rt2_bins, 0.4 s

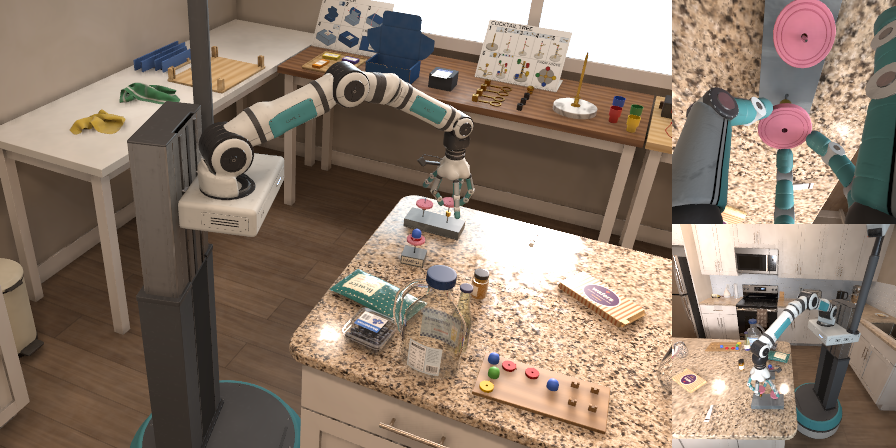R 652 392 116, 4 0 -100, 86 50 3, 46, tips 0 -31 146, 104 -34 137, 19 25 146, -18 26 146, -104 -34 136. Base. Camera 573 -1581 1204, -12 84 -52, 99 16 4

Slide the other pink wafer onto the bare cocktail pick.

0 128 127 121 128 128 128 185 128 128 128 128 128 128 128 128 128 128 128 128 128 128 128 128 128 128
